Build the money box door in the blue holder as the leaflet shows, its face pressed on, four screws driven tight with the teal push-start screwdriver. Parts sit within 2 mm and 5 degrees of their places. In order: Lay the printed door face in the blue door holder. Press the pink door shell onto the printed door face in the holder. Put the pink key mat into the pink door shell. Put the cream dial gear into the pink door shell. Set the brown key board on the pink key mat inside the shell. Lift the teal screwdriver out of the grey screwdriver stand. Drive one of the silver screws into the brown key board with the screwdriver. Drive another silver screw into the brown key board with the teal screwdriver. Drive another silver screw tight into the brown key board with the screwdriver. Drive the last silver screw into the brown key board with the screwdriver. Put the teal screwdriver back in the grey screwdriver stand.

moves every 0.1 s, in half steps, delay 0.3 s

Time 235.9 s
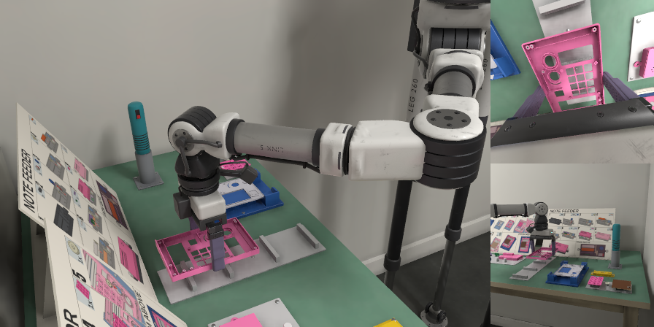C529 R477628417500600500541500409107e561567386

R517500599
R517500599
R517500599e457512525
R518502597
R517502589
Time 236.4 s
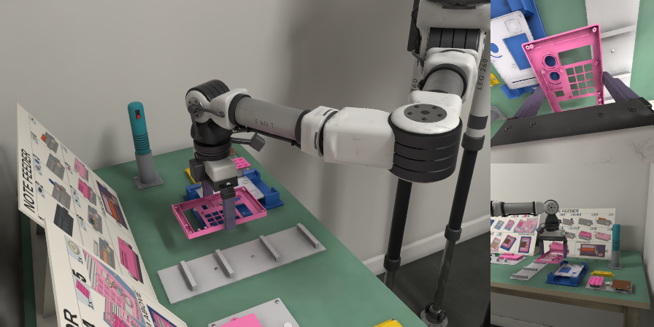C529 R482627444501600500541500409107e553567390

R513502575
R507508547
R504516520
R502516506
hold
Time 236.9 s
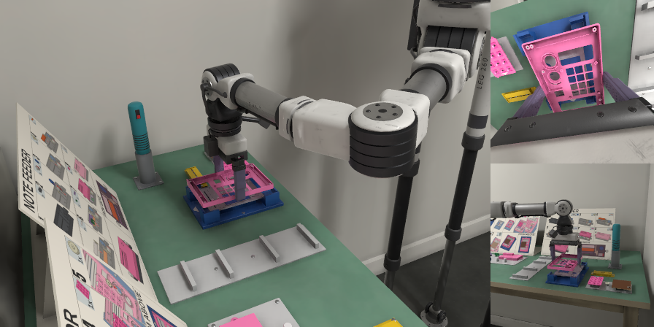C529 R486628467501600500541500409107e542569397

R498502501
hold
hold
hold
hold
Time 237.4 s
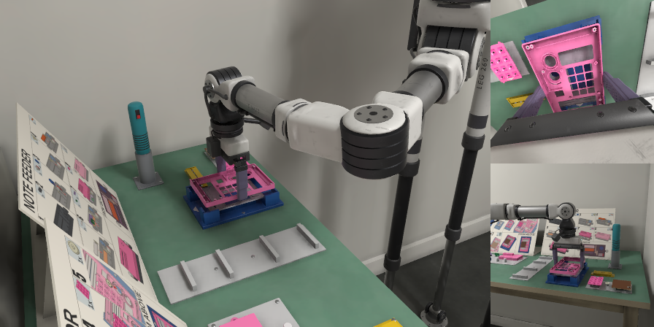C529 R486631468501600500541500409107e542570398

hold
hold
R499508498
R501518497
R502520499
R500516500
R500510500
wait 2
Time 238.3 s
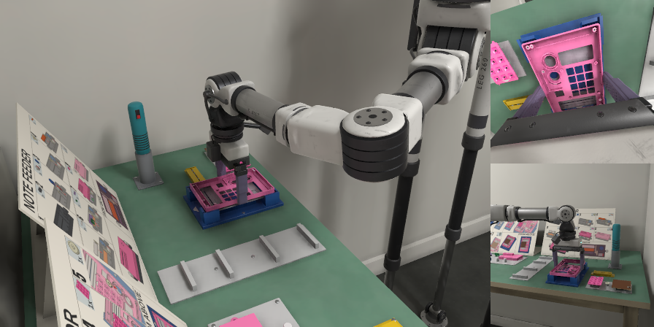C529 R487634468501600500541500409107e542572398

hold
R500504500
R500508500
R500512500
R500516500
R500520500
R500522500
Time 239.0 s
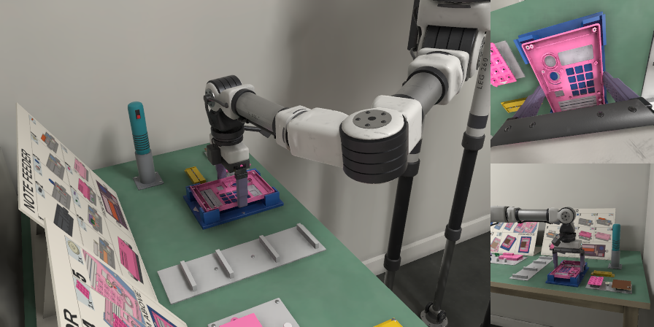C529 R486635468501600500541500409107e542572398

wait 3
R500516500
R500508500
R500500500
R500494500
R500492500
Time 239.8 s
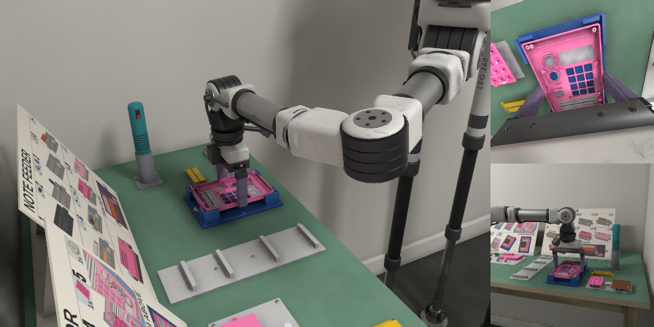C529 R486635468501600500541500409107e542572398

R500492500
hold
R500498500
hold
hold
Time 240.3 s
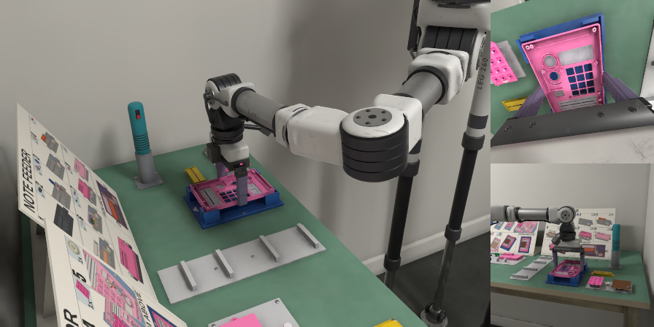C529 R486634468501600500541500409107e542571397

hold
R500504500
R500508500
R500508500
hold
R500502500
hold
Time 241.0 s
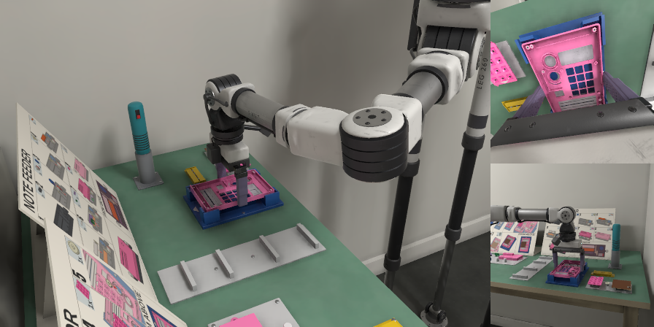C529 R486635468501600500541500409107e542571398

hold
R500500500501500502510
hold
R500502500500500500500
R500502500
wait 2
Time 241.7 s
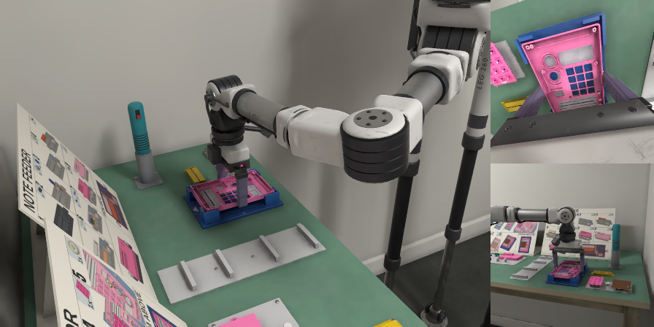C529 R486635468500600500541500409107e543572397

hold
hold
R500482500
R501466502
R501458506500492500500e494490502
R500462515500480500474e488490507
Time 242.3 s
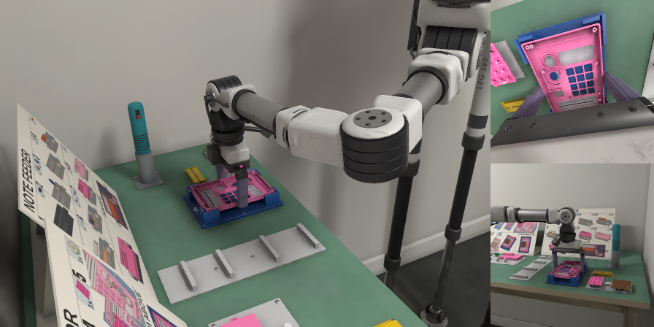C529 R486634468500600500541500409110e543571397

R499476529500464500500e481494512
R500492541500450500500e474500520
R500502546502444499500e472512525
R500504546502442499500
R500504546500442500500
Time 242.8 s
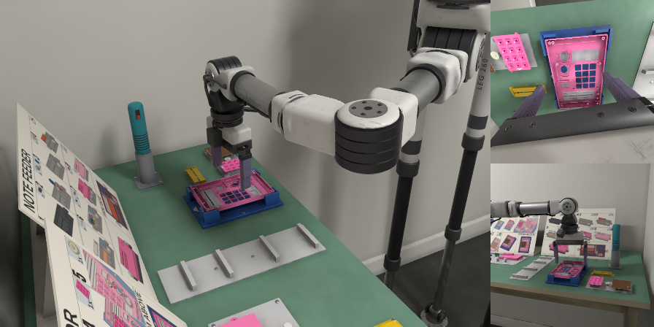C529 R487626474500600500563500422109e539569400

R500502546500442500500
R502502545500442500500
R502504545500442500500
R500504546500442500500
R500502546503442501500
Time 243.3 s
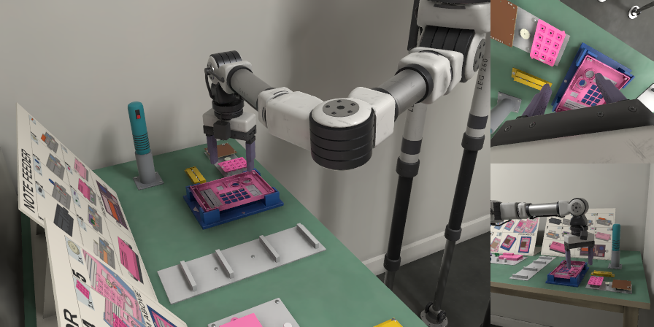C529 R487627486501600500594499466084e531571408

R500502546501442502500e477516532
R502502545500444500500
R500508541502450499500
R499512533500458500500
R501518522500472500500
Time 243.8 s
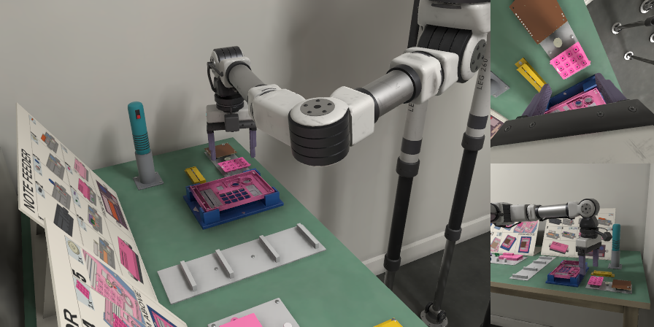C529 R487628498500600500598500519084e524574416

R500520511500486500500
R499516503
R500508500
hold
hold
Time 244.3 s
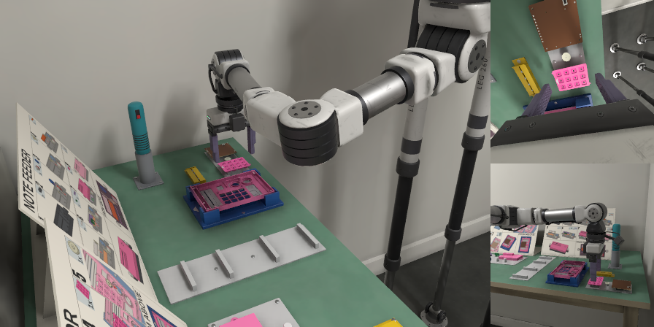C529 R487632504501600500591499541084e522577420

hold
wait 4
R499512498
R499522498
R499524498
R500518500
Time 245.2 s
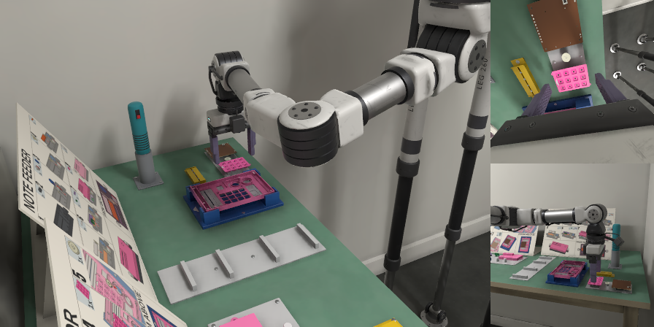C529 R487633503501600500591499540084e522577420

R500510500
hold
hold
R500500500501500502483
hold
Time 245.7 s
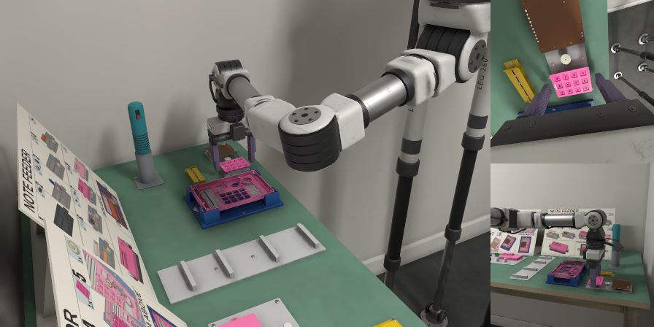C529 R487637503501600500591499540084e522579420

hold
hold
hold
hold
hold
hold
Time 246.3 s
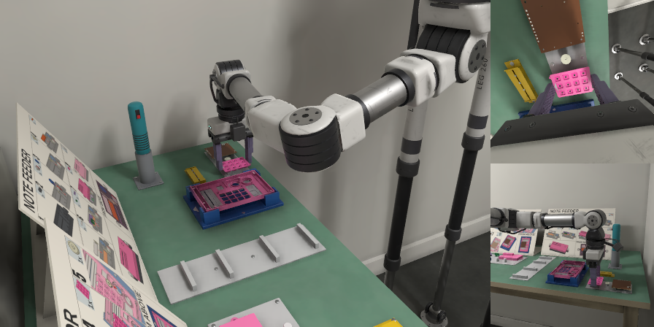C529 R487637503500600500591500540069e523579420

R500480500
R500460496
R501452473
R501456447e526486460
R502474419
R503492401
R506500393499500498500
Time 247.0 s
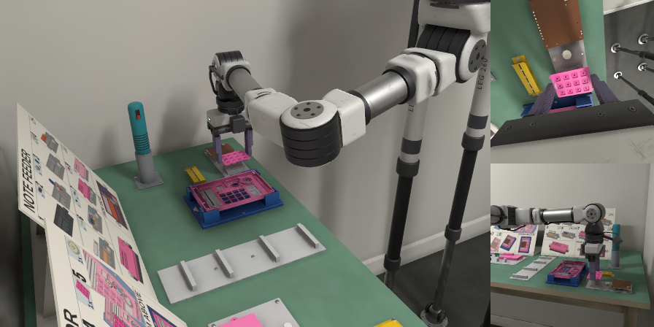C529 R487629499500600500591500541069e525575415

R505502395
R504508404
R502516420
R501522452e534514479
R500526480
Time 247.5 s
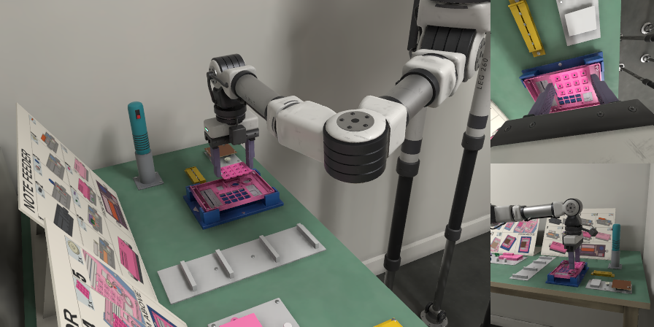C529 R488627473500600501591500540069e542574398

R500520496
R500510500
hold
hold
R500500500
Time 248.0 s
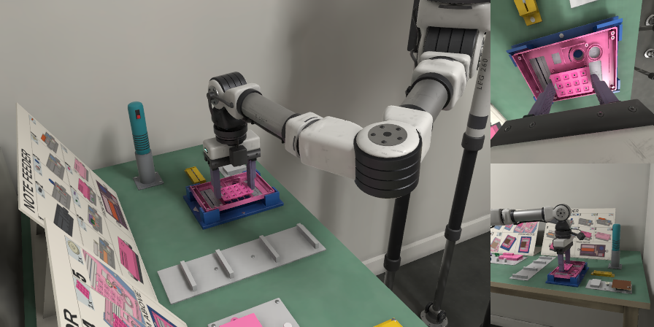C529 R488632464500600501591499540069e547577395

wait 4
R500504500
R500506500501500502500
R500506500
R500504500
hold
R502502499
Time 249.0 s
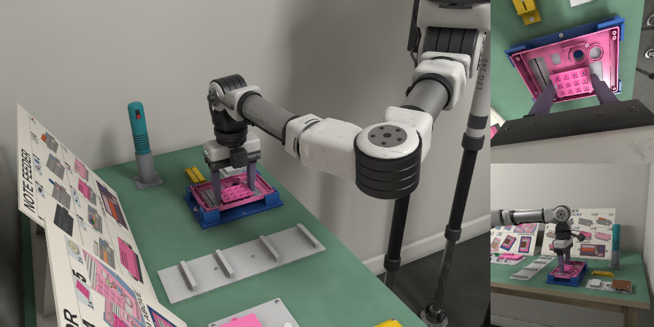C529 R488633464500600501591500540069e548577395

hold
R501502502
hold
R498502501
R500504500
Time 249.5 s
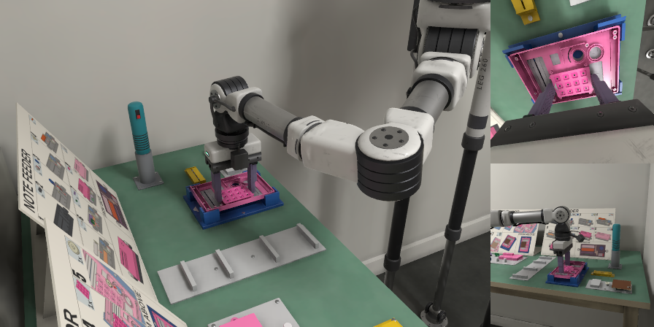C529 R488634464499600501591500540069e548577395

R500506500
R500506500
hold
hold
R500500500
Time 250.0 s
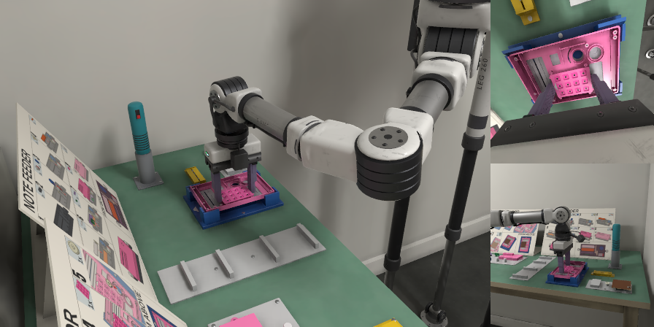C529 R488634464500600501591500540069e548578395

R500496500
R500494500
R500494500
R499496498
hold
hold
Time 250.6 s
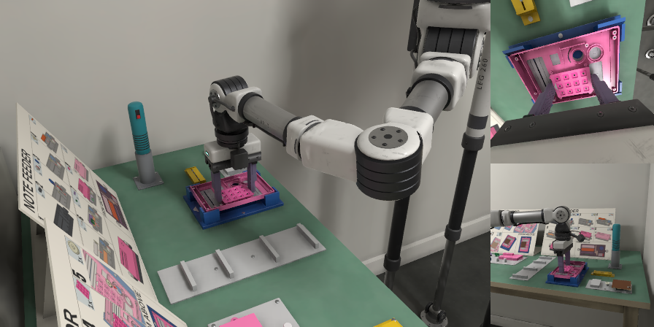C529 R488634464500600501591500540069e548577395

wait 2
R500502500
R498502501501498502500
R498504501
R500504500
hold
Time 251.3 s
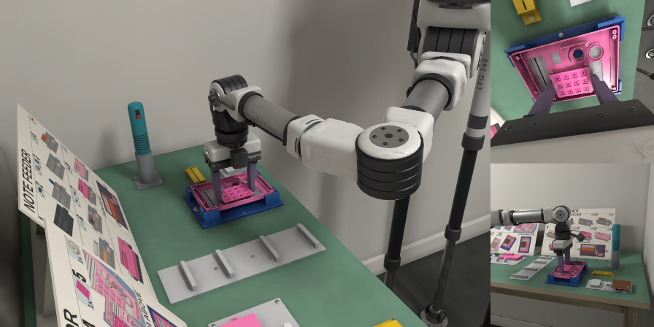C529 R488633464499600501591500541069e548577395

R502504499
hold
R501504502
R500504500
R500506500
hold
R502508499
hold
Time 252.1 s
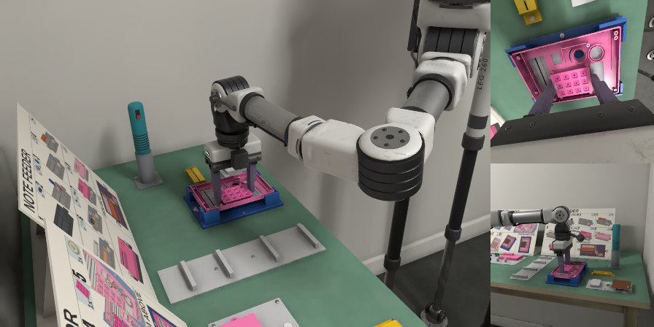C529 R488634464498600501591501541069e548577395

R500506500
hold
hold
R500500500
R500496500
R500492500
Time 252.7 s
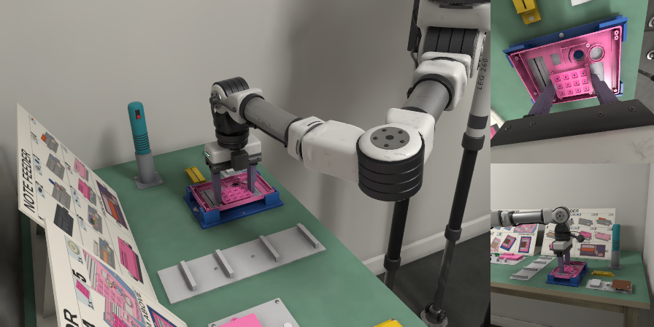C529 R488634464499600501591501541069e548578395

hold
hold
hold
hold
hold
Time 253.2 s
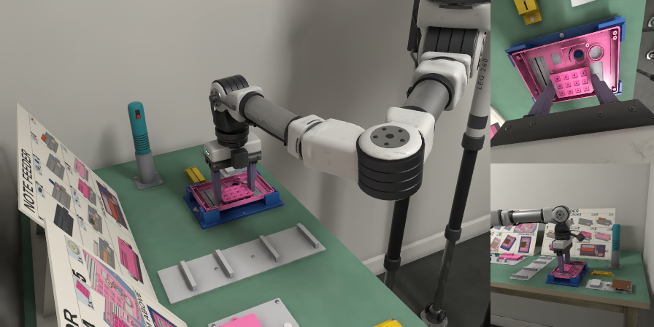C529 R488633464499600501591501541069e548577395

hold
R500502500
R500504500502502499500
R500504500
R502504499
hold
R501502502
R498502501
hold
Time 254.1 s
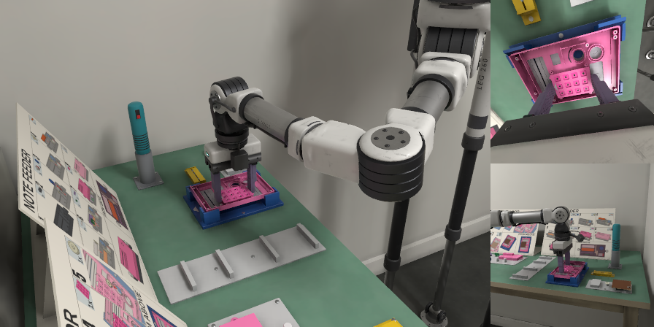C529 R488634464499600502591500540069e548578395

hold
R500504500
hold
hold
R500504500
hold
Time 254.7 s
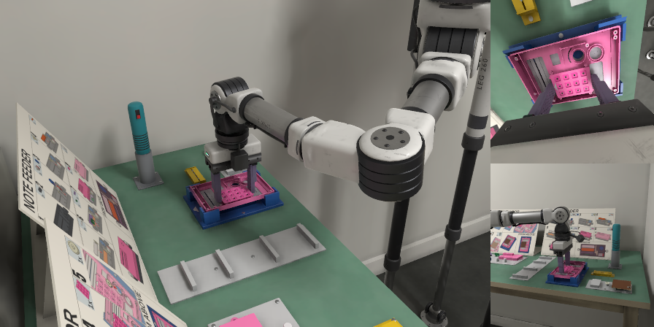C529 R488634464499600502591500541069e548578395

hold
R500500500
R500496500
hold
R500496500
hold
R500498500
hold
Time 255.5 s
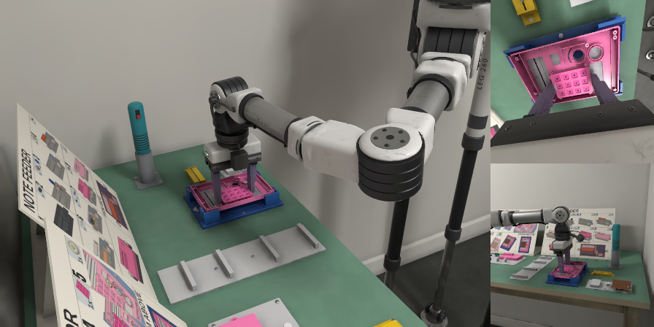C529 R488634464499600502591500540069e548577395

hold
hold
R500502500
R500504500
hold
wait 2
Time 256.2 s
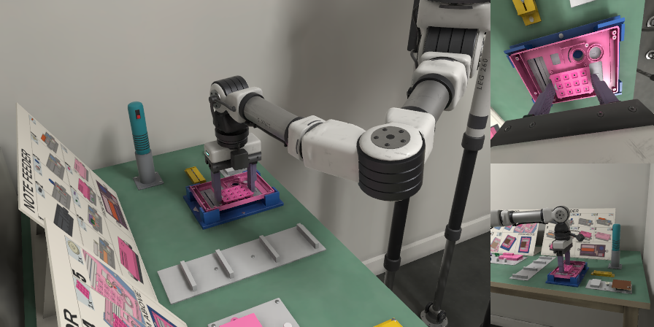C529 R488634464499600502591500540069e548577395

R498502501
hold
hold
hold
hold
R501502502
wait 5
R500502500500500500508
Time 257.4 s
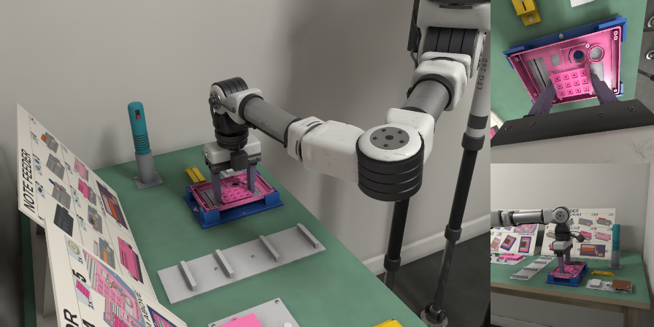C529 R488634464499600502591500541069e548578395

hold
hold
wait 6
R500482500
R499466507500500500460
R495466535500500500460
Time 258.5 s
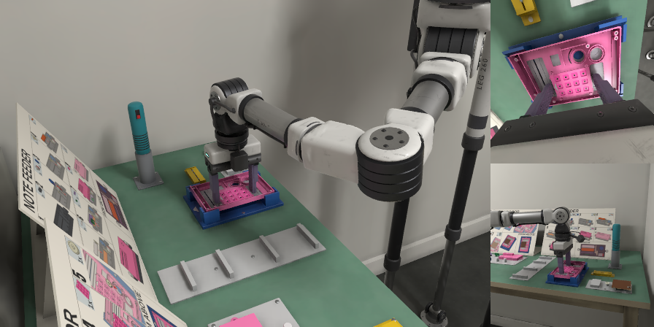C529 R488635464499600502591500541077e548578395

R493476564500500500460e450496535
R489488585e436502549
R488498597499500498462e429502562
R488500603e426500571
R488500603e432498573
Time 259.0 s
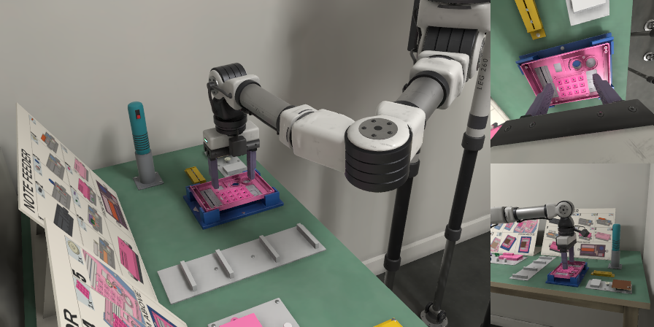C529 R487628474499600502591500541061e539575401

R489500601500500500500e439500575
R488500599e443500579
R490508587500498500500e455506572
R493516569
R495522539500500500500
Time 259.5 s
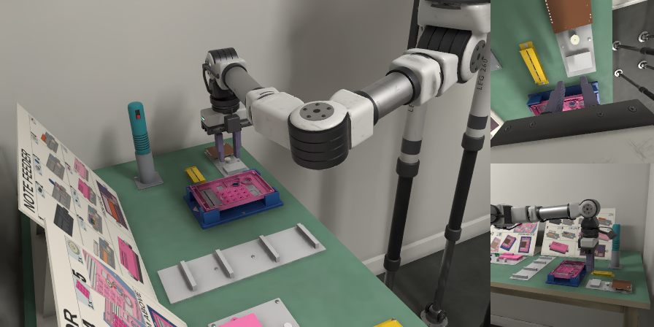C529 R484628501501600501591499541030e521575421

R498524516
R500518504
R500508500
R499502498
hold
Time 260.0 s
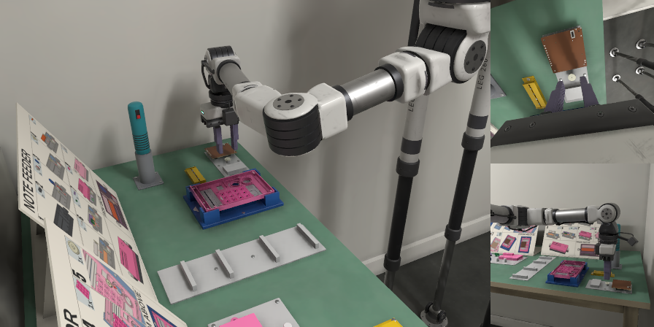C529 R483633514501600500591499541030e516577430

hold
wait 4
R501508497
R500514496
R498516496
R499516498
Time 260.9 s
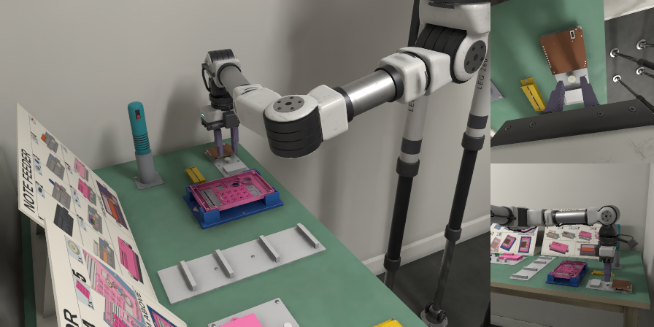C529 R482633513501600500591499541030e517578430

R500516500
R500512500
R500506500
hold
hold
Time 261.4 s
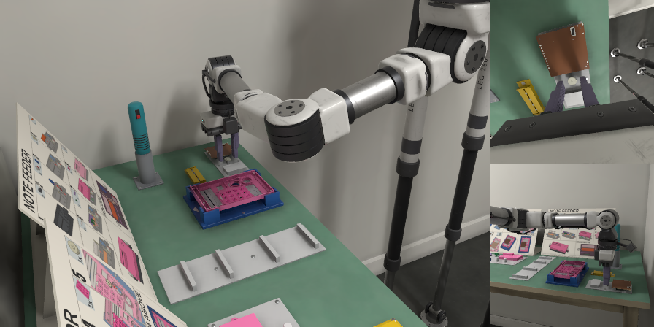C529 R482638513501600500591499541030e517580429

R500500500500500500482
hold
hold
hold
hold
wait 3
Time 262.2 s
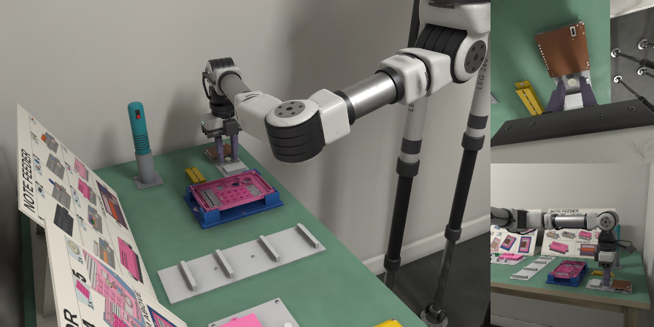C529 R482638513501600500591499541016e517580429

R500482500500500500495
R501462497
R504452479
R508454453
R513472425
R516490406
